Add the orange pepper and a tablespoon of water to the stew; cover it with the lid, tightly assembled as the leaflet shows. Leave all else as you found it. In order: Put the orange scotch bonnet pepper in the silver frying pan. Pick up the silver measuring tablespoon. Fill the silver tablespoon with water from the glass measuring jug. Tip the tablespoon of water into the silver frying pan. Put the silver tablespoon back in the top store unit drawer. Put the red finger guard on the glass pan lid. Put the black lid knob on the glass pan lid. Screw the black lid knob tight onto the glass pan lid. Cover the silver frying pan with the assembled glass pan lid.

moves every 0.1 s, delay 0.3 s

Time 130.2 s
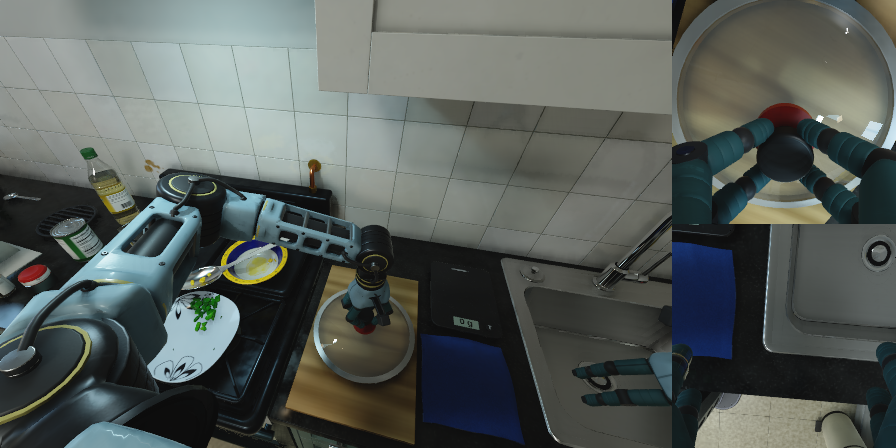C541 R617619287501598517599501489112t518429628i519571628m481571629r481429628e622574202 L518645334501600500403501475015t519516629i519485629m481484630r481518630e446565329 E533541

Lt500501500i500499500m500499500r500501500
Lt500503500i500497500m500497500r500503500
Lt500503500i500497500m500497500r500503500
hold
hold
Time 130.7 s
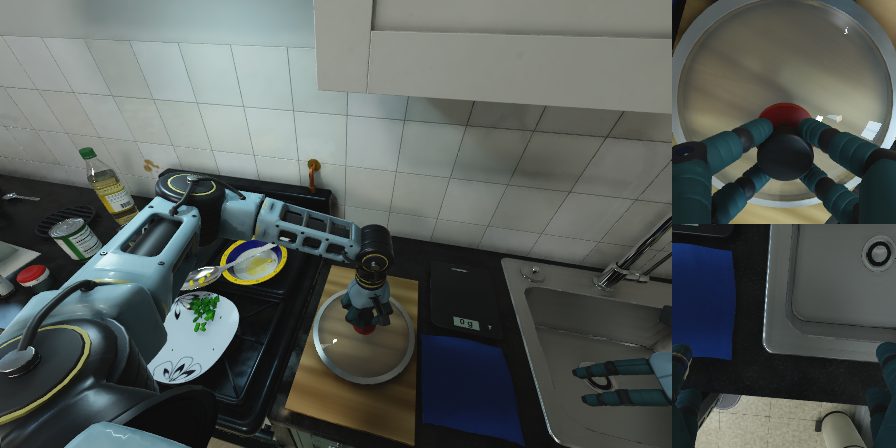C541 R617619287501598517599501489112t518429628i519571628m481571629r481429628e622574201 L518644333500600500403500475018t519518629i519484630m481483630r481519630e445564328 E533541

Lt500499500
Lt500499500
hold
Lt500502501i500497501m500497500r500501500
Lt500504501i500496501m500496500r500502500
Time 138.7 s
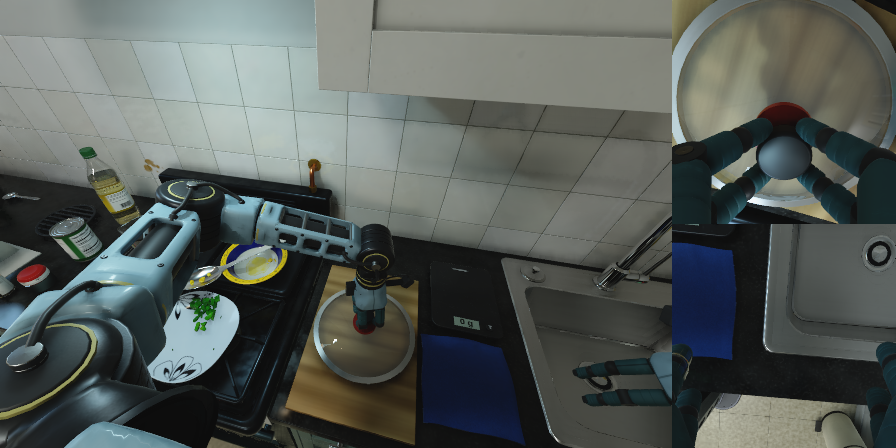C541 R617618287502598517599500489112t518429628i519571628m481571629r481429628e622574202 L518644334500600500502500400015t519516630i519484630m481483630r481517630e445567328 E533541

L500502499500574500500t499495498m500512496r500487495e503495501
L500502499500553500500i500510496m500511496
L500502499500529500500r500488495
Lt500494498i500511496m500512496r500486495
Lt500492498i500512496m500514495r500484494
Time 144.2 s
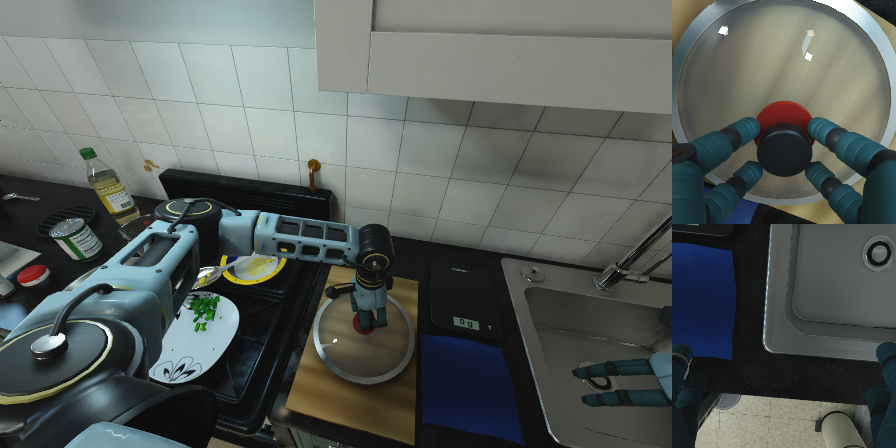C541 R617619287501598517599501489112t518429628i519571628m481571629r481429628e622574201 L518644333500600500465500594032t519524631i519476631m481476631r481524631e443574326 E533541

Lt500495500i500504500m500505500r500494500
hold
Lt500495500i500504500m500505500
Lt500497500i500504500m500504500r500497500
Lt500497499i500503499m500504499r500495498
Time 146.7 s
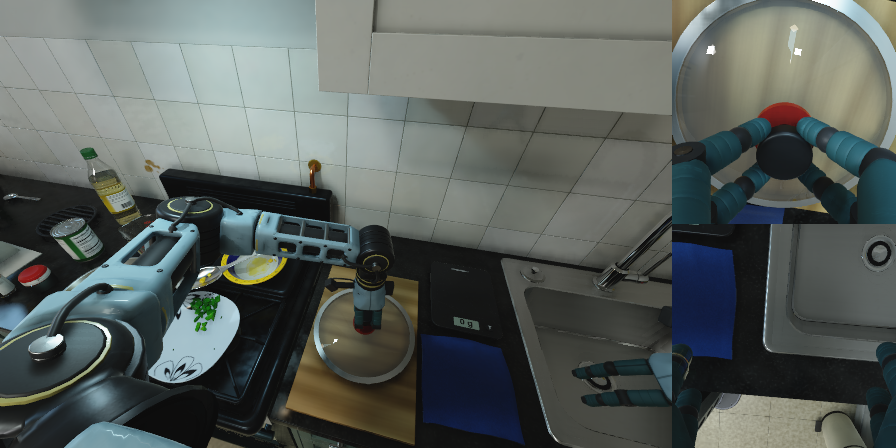C541 R617619287502598517599500489112t518429628i519571628m481571629r481429628e622574202 L518645334500600500514500599017t519516630i519483630m481483630r481517631e444573326 E533541

L499502499500578500500t499491497i500514494m500517493r500482493
L500502499500578500500r500483493
L499502499500577500500
L499502499500577500500i500514495
L499502499500578500500
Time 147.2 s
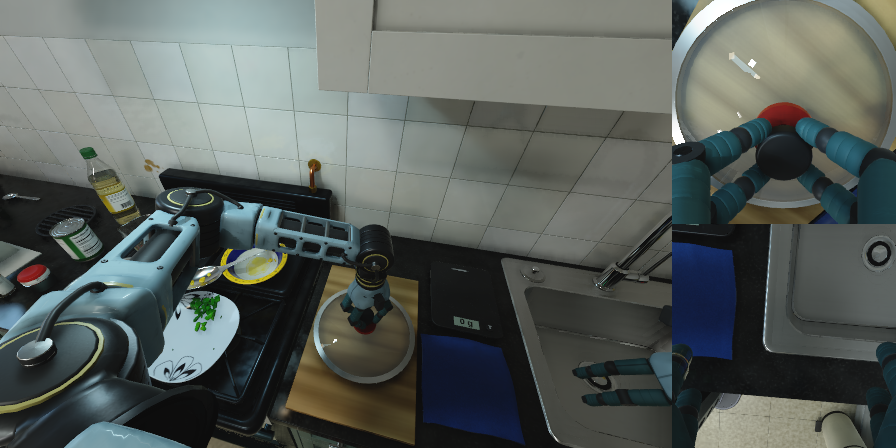C541 R617618287502598517599500489112t518429628i519571628m481571629r481429628e622574202 L518644334500600500595500532016t519516629i519484629m481483630r481517630e444570327 E533541

L499502499500578500500
L499502499500578500500e504492502
L499502499500578500500
L499502499500578500500
L499502499500577500500t499492498m500516494
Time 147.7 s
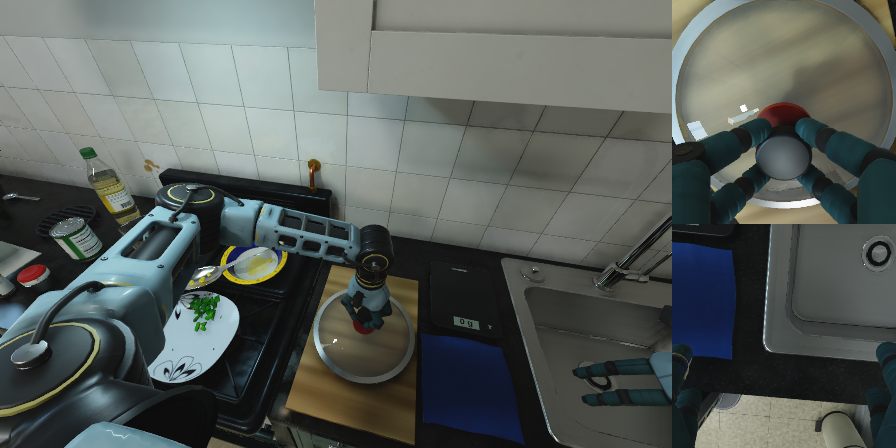C541 R617618287501598517599501489112t518429628i519571628m481571629r481429628e622574202 L518644334500600500571500430015t519515629i519484629m481483630r481516630e445568328 E533541

L499502499499577500500
L499502499499578500500
L499502499500578500500t499493497i500513495m500515494r500484494
L499502499500578500500t499494498i500512496m500514495r500486495
L499502499500564500500i500511496m500513495
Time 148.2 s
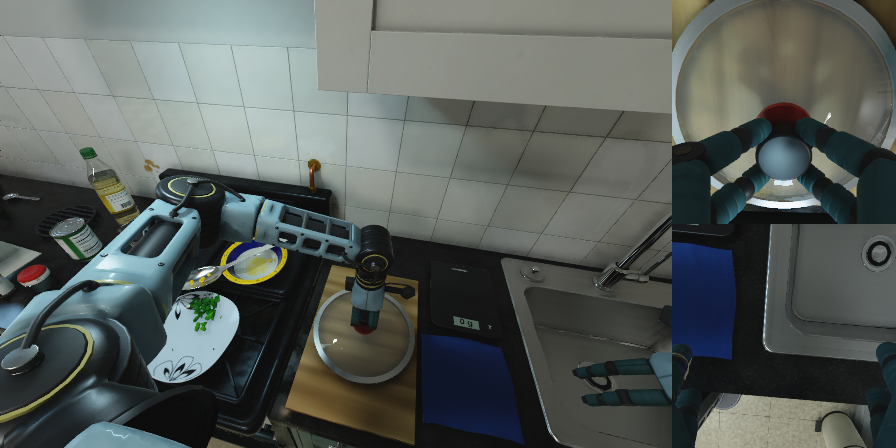C541 R617619287501598517599501489112t518429628i519571628m481571629r481429628e622574202 L518645334500600500460500408015t519515630i519484629m481483630r481517630e445565328 E533541

L499502499500541500500
hold
hold
hold
hold
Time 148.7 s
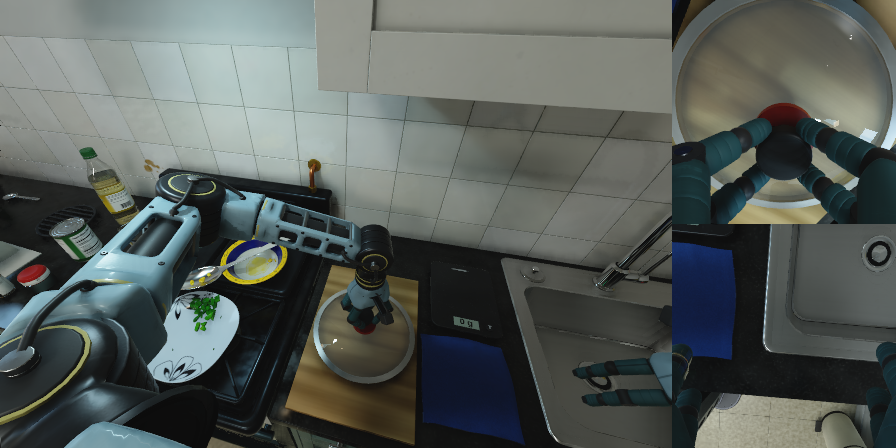C541 R617618287501598517599501489112t518429628i519571628m481571629r481429628e622574202 L518645334500600500404500473016t519516630i519484629m481483630r481517630e445565329 E533541

L499500499
L499498499t500495498i500508497m500510496r500489496
Lt500498500i500503499m500503499r500496499
L499498499t500501500i500499500m500499500r500501500
Lt500503500i500497500m500497500r500503500
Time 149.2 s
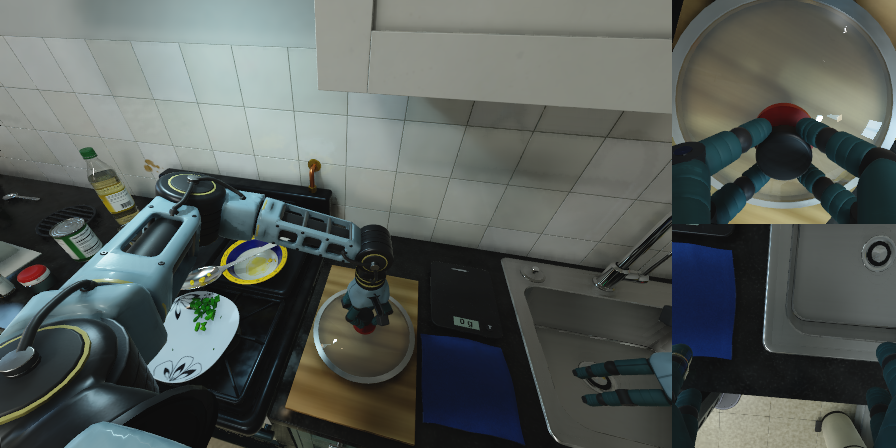C541 R617618287501598517599501489112t518429628i519571628m481571629r481429628e622574202 L518644334500600500403500476016t519516630i519484629m481483630r481517630e445564328 E533541

Lt500505500i500496500m500496500r500504500
hold
Lr500503500
hold
Lt499502501i500498501m500498501r500502500
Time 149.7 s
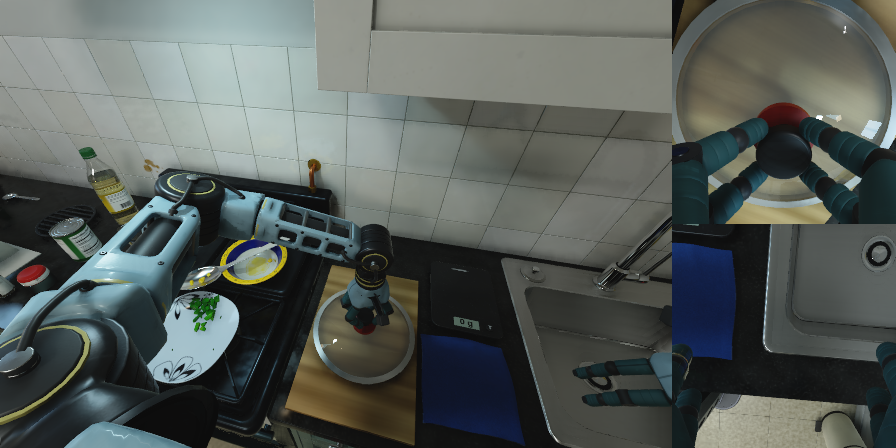C541 R617618287501598517599501489112t518429628i519571628m481571629r481429628e622574201 L518644333500600500403500476022t519519630i519481630m481480630r481520631e445564328 E533541

Lt499502501i500498501r500502500
Li500497501
Lt500502500m500499500
Lm500499500
hold
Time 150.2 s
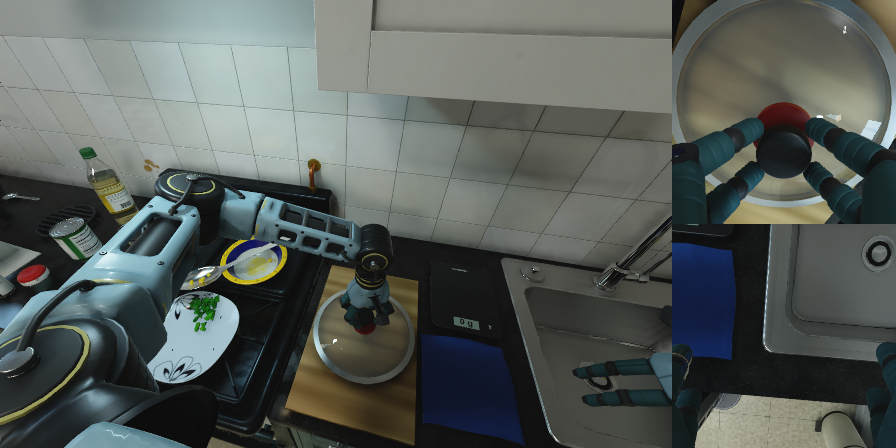C541 R617618287501598517599501489112t518429628i519571628m481571629r481429628e622574201 L518644333500600500403500476029t519523631i519478630m481477631r481523631e445564328 E533541

hold
L500499499500476500500e504497501
L500499499500451500500
L499499499500432500500
L499500499500425500500
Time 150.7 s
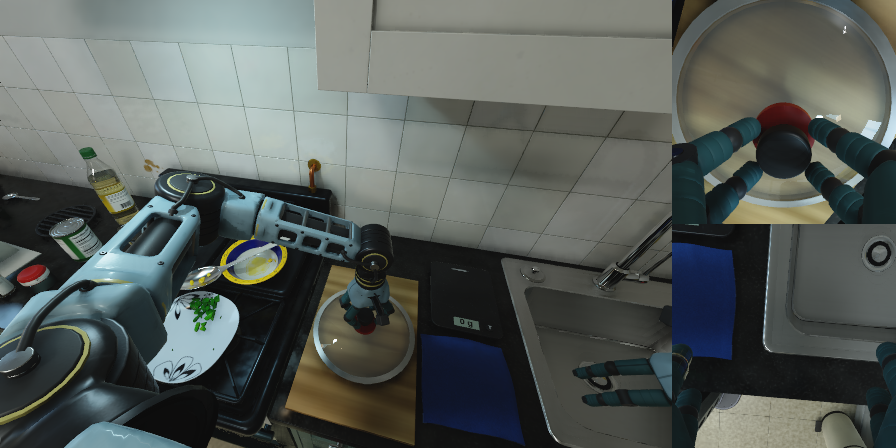C541 R617618287501598517599501489112t518429628i519571628m481571629r481429628e622574201 L518644333500600500403500476032t519525631i519476631m481476631r481524631e445564328 E533541

L499500499500423500500
L499500500500423500500
L499499500500423500500
L499500499500423500500
L499499499500423500500
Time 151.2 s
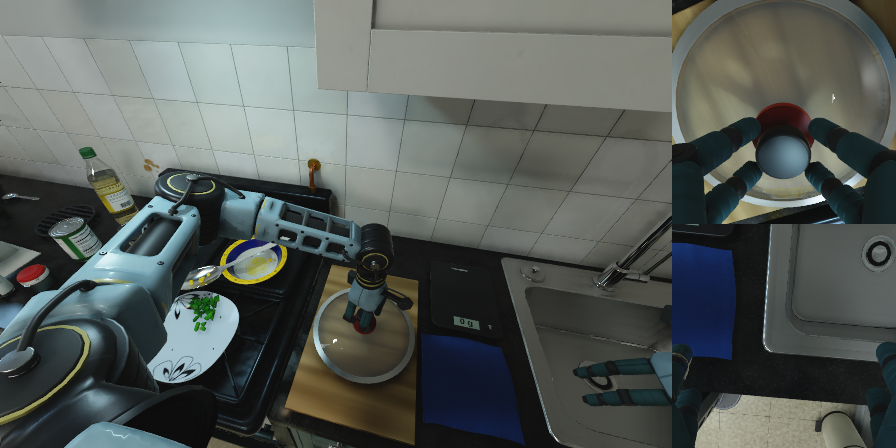C541 R617618287501598517599501489112t518429628i519571628m481571629r481429628e622574201 L518644333500600500465500406032t519525631i519476631m481476631r481524631e445565328 E533541

L499500499500423500500
L499499499500422500500e500503499
L499500499500422500500
L499500499500422500500
L499500499500423501500
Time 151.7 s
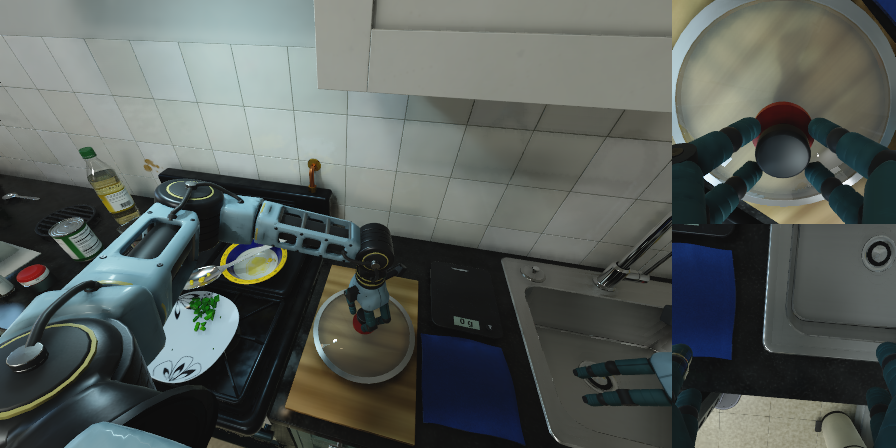C541 R617618287501598517599501489112t518429628i519571628m481571629r481429628e622574201 L518644333500600500559500419032t519525631i519476631m481476631r481524631e444567328 E533541

L499500499500423501500
L499499499500423501500
L499499499501423500500e500505499
L499499499501423500500
L499500500500423500500
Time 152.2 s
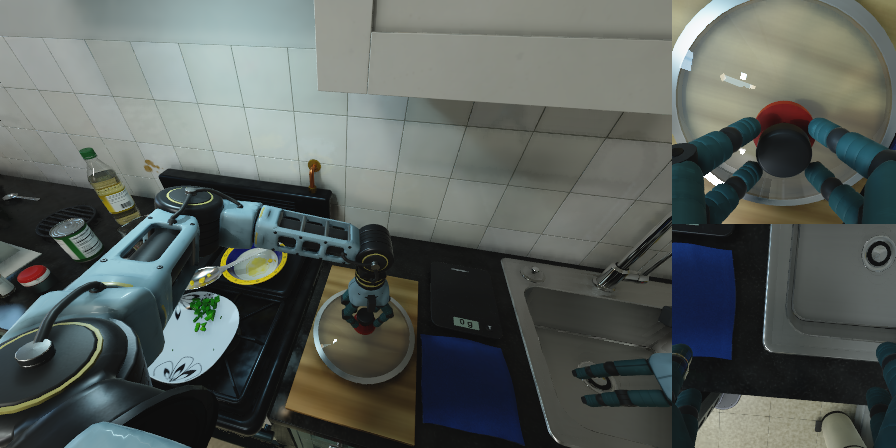C541 R617619287501598517599501489112t518429628i519571628m481571629r481429628e622574201 L518644333500600500599500516032t519525631i519476631m481476631r481524631e444570327 E533541

L499500499500422500500
L499500499500422500500e501505499
L500499499500422500500
L499500499500423500500
L499500499500423500500
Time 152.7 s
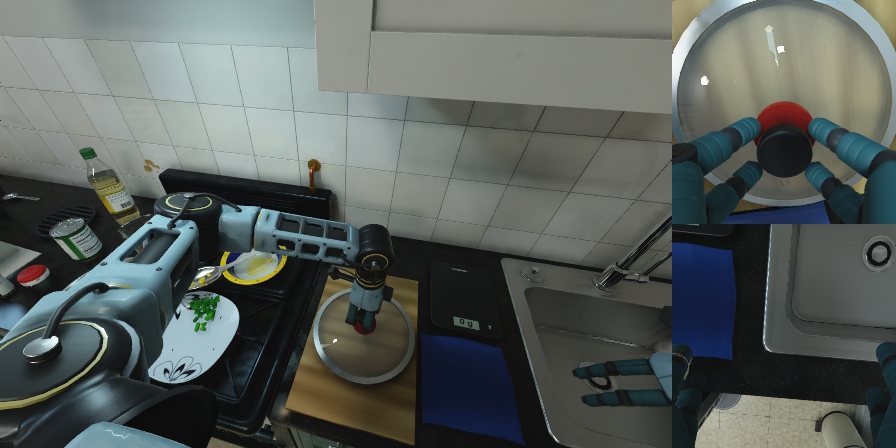C541 R617619287501598517599501489112t518429628i519571628m481571629r481429628e622574201 L518644333500600500530500595032t519525631i519476631m481476631r481524631e443572326 E533541

L499500500500423500500
L499500499500427500500
L499499500500447500500
Lt500496500i500504500m500505500r500496500
L499499499500489500500
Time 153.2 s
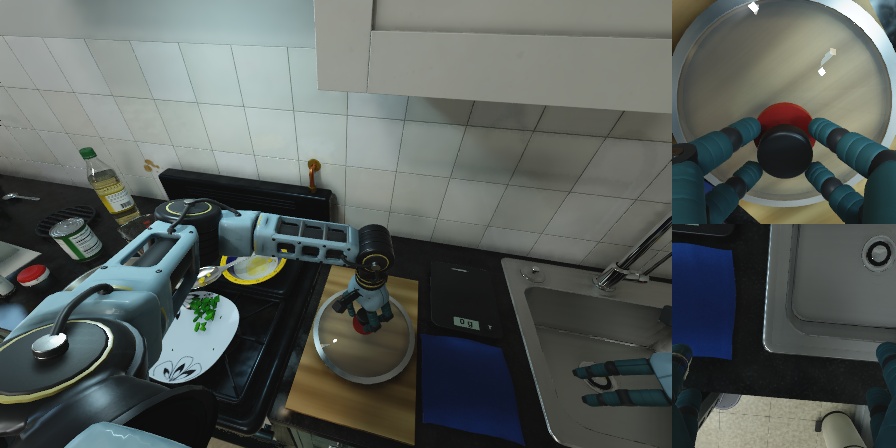C541 R617618287501598517599501489112t518429628i519571628m481571629r481429628e622574201 L518644333500600500428500570032t519525631i519476631m481476631r481524631e443575326 E533541

Lt500496500i500504500m500505500r500496500
Lt500496500i500504500m500504500r500496500
Lt500495499i500507498m500507498r500493498
Lt500489496i500517494m500518493r500483494
hold
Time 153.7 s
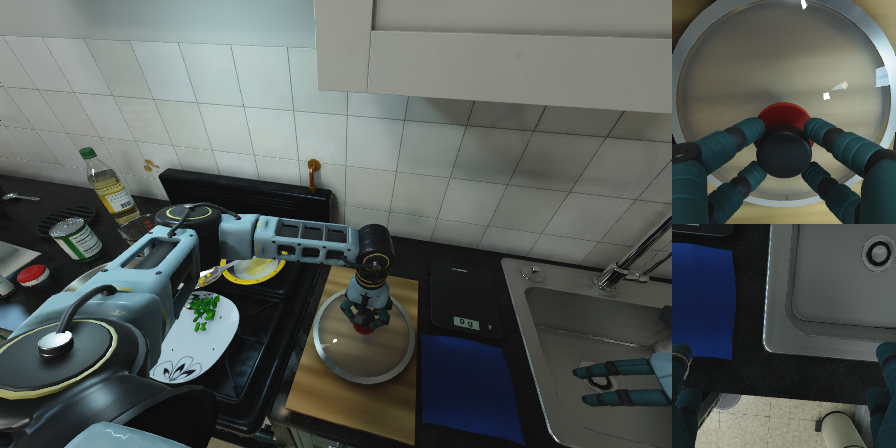C541 R617618287501598517599501489112t518429628i519571628m481571629r481429628e622574201 L518644333500600500405500530025t519521631i519480631m481480631r481520631e443576325 E533541

Lt500493497i500512496m500515494r500486495
Lt500495498i500509496m500513495r500487495
Li500509497m500512496r500488496
Lt500496499i500508497
Lm500511496r500489496
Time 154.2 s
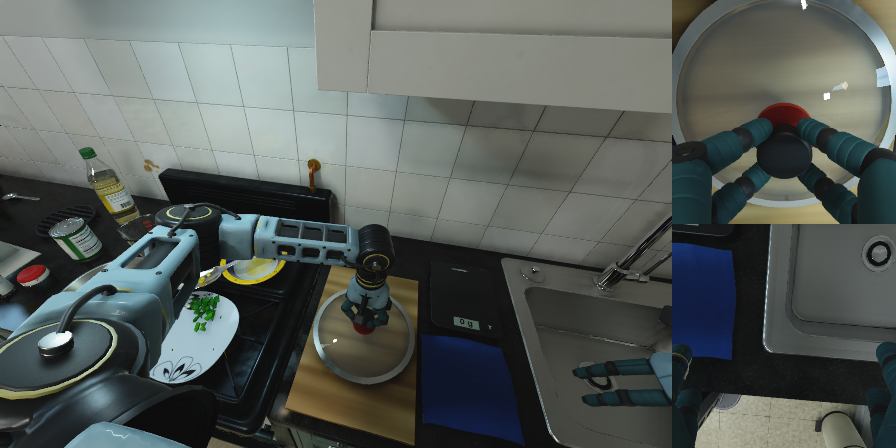C541 R617619287501598517599501489112t518429628i519571628m481571629r481429628e622574201 L518644333500600500405500530016t519516630i519484630m481483630r481518630e443576325 E533541

hold
L499500499500513500500e503495502
L499501499500536500500
L499503499500558499500t499496499i500507497
L499504499500571499500i500508497
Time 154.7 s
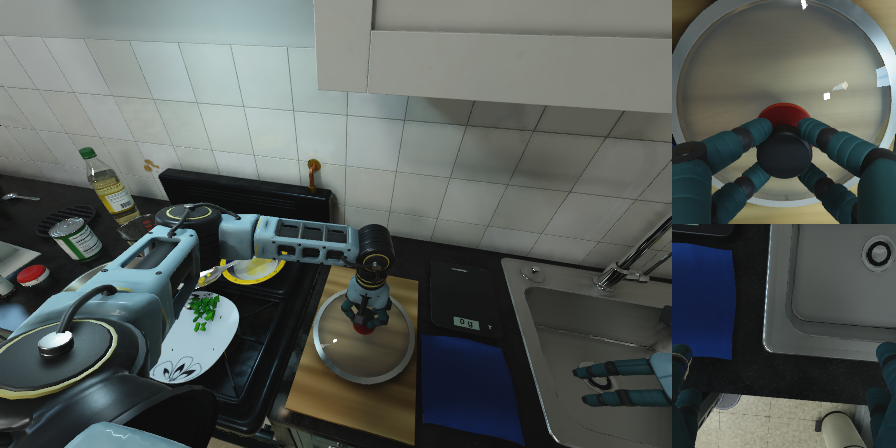C541 R617619287501598517599501489112t518429628i519571628m481571629r481429628e622574201 L518644333500600500405500530016t519516630i519484630m481483630r481518630e443576325 E533541

L499504500500576500500t499495498i500510496m500513495r500487495
L499504500500577500500t500493498i500512496m500515494r500484494
L500504500500578500500t500492497i500513495m500516493r500483493
L500504499500578500500i500514495m500517493r500482493
L500503499500578500500e505492503
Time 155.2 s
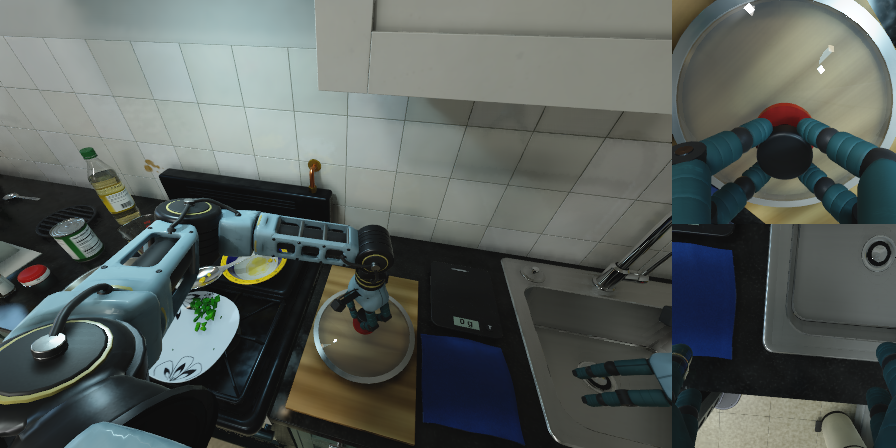C541 R617619287502598517599500489112t518429628i519571628m481571629r481429628e622574202 L518644334501600500450500587016t519516630i519484629m481483630r481518630e443574326 E533541

L500503499500578500500t499492497i500515494
L500503499500578500500m500517493r500482493
L500503499500578500500
L500503499500578500500m500518493
L500503499500578500500
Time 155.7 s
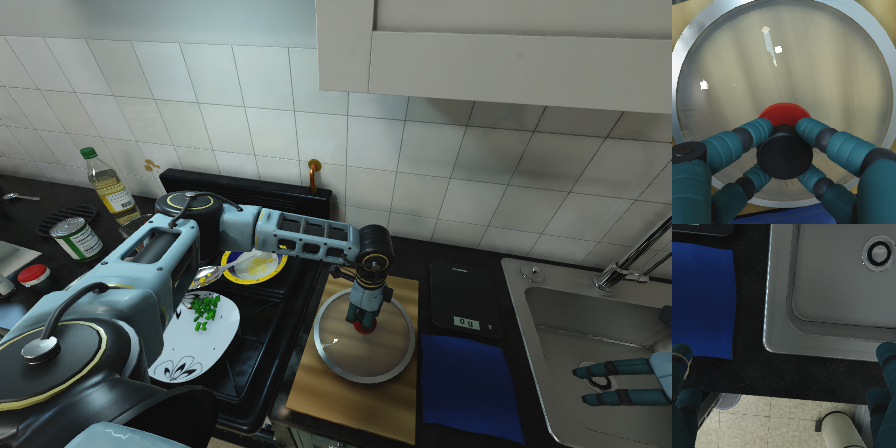C541 R617618287502598517599500489112t518429628i519571628m481571629r481429628e622574202 L518644334500600500555500584015t519516629i519484629m481484630r481517630e444571327 E533541

L500503499500578500500
L500503499500578500500
L500503498500577500500e502495501
L499503498500577500500
L499503498500578500500
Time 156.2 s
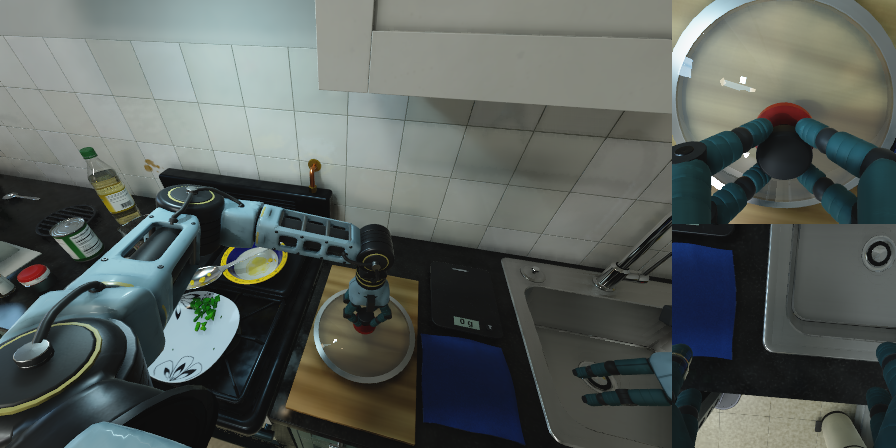C541 R617618287502598517599500489112t518429628i519571628m481571629r481429628e622574202 L518644334500600500599500488015t519515629i519484629m481484630r481517630e445569328 E533541

L499503498499578500500
L499503499499578500500
L499503499499578500500e505493502
L499503499500578500500
L499503499500578500500
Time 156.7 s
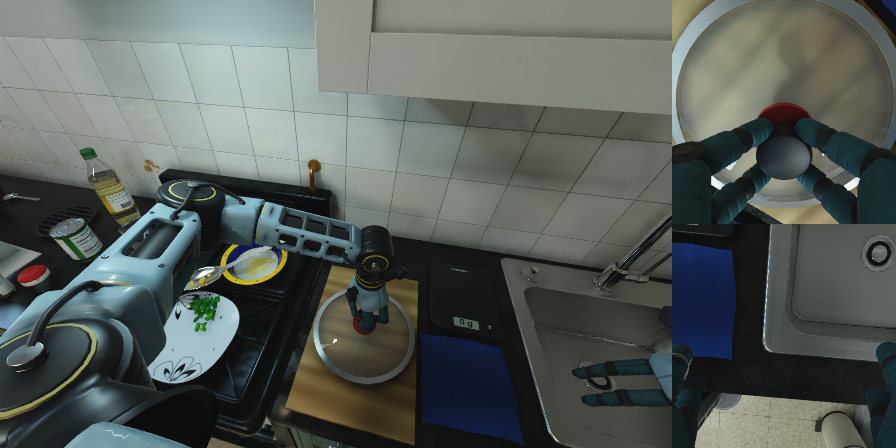C541 R617619287501598517599501489112t518429628i519571628m481571629r481429628e622574202 L518645334500600501535501406015t519515629i519484629m481484630r481517630e445567328 E533541

L499503499500578500500
L499503499499578500500
L499503499499565500500
L499503499499541500500
L499503499500519500500
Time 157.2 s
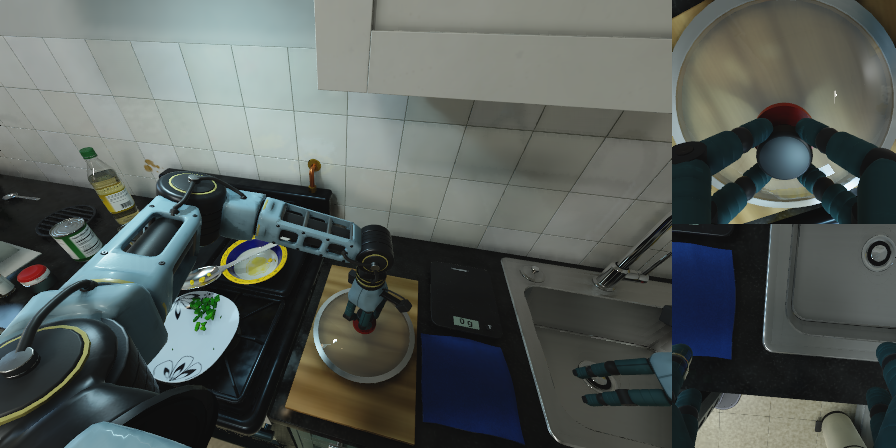C541 R617618287501598517599501489112t518429628i519571628m481571629r481429628e622574202 L518644334500600501432501427015t519516629i519484629m481484630r481517630e446564329 E533541

hold
hold
hold
L499500499
L499499499t500494498i500512496m500513495r500486495
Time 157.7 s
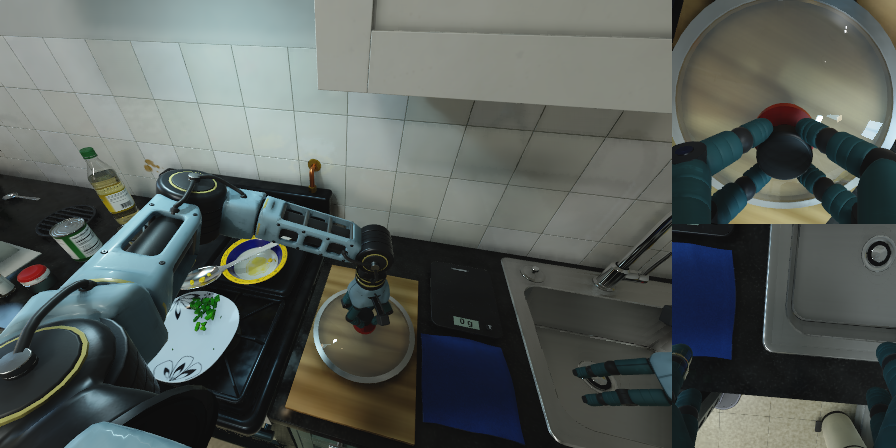C541 R617618287501598517599501489112t518429628i519571628m481571629r481429628e622574202 L518644334500600500403500476015t519516629i519484629m481484630r481517630e446564329 E533541

L499498499t500498500i500504499m500505499r500495499
Lt500501500i500499500m500499500r500501500
Lt500503500i500497500m500497500r500503500
Lt500504500i500496500m500496500r500503500
hold
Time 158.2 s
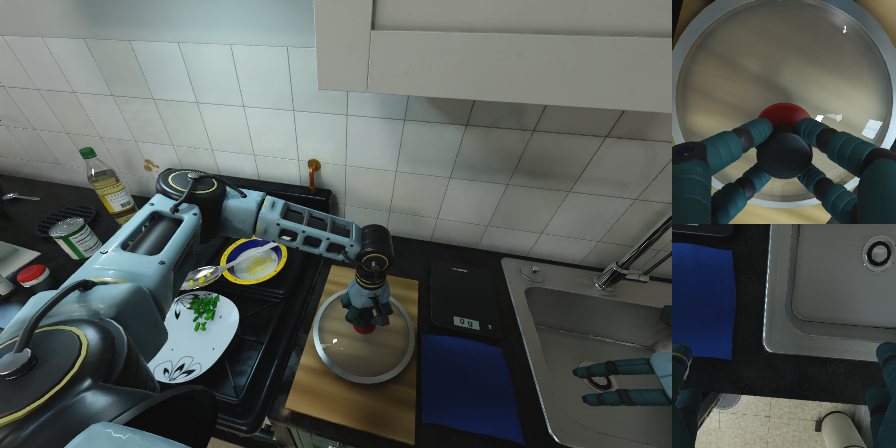C541 R617618287501598517599501489112t518429628i519571628m481571629r481429628e622574201 L518644333500600500403500476016t519516629i519484630m481483630r481517630e446563328 E533541

Lr500502500
Lm500498500
Lt499502500i500498500m500498500r500502500
Lt499503501i500497501m500498500r500502500
Li500497501m500498500
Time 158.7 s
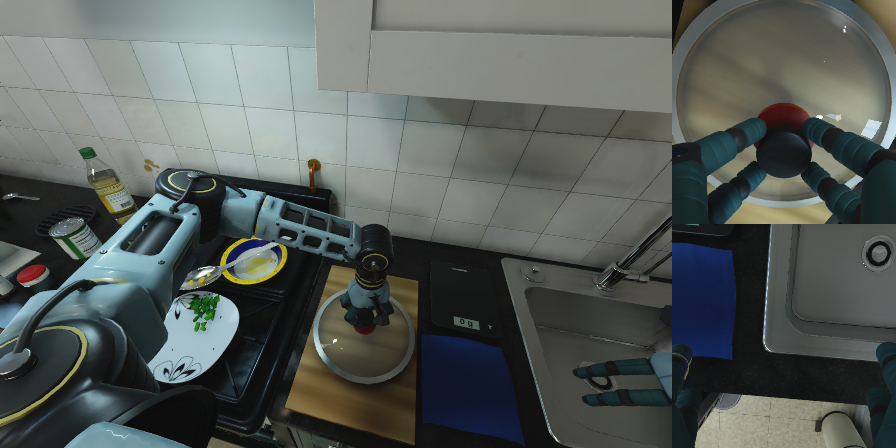C541 R617618287501598517599501489112t518429628i519571628m481571629r481429628e622574201 L518644333500600500403500476024t519520630i519480630m481479631r481521630e446563329 E533541

Lt500502501i500497501r500502501
Lt500502501
hold
Lt500501500
L499500499500487500500
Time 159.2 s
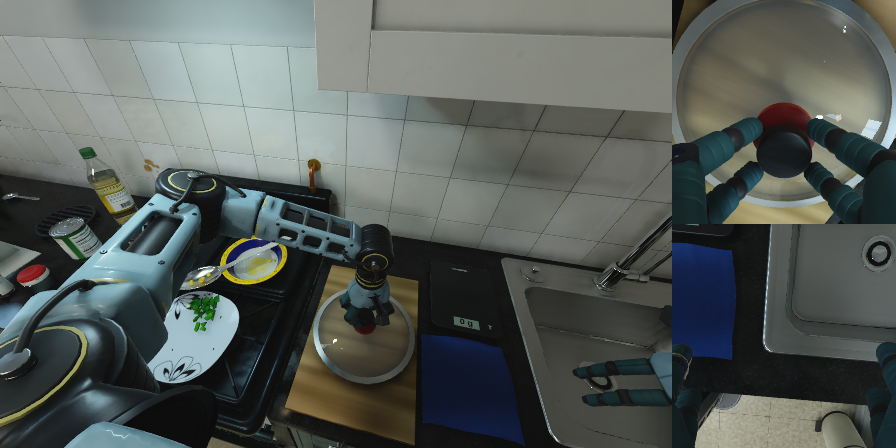C541 R617618287501598517599501489112t518429628i519571628m481571629r481429628e622574201 L518644333500600500403500476030t518523631i519477631m481476631r481523630e446563328 E533541

L499500499500464500500
L499500499500442500500
L499499500500430500500
L499499500500425500500e501501500
L499500499500424500500
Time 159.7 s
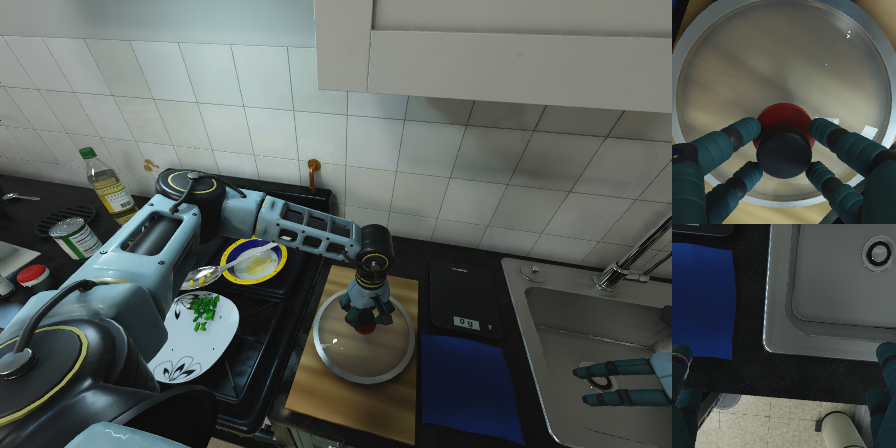C541 R617618287501598517599501489112t518429628i519571628m481571629r481429628e622574201 L518644333500600500407500463032t518525631i519476631m481476631r481525631e446564328 E533541

L499500499500423500500
L499500499500423500500
L499499499500423500500
L499499499501423500500
L499499499501423500500
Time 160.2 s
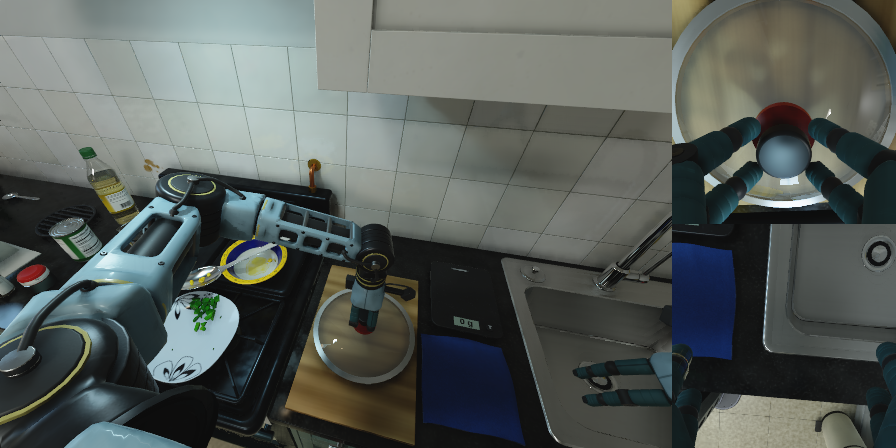C541 R617618287501598517599501489112t518429628i519571628m481571629r481429628e622574201 L518644333500600500495500400032t518525631i519476631m481476631r481525631e445565328 E533541

L499500499500423500500
L499500499500423500500
L499500499500423500500e500504499
L499499500500423500500
L499500499500423500500
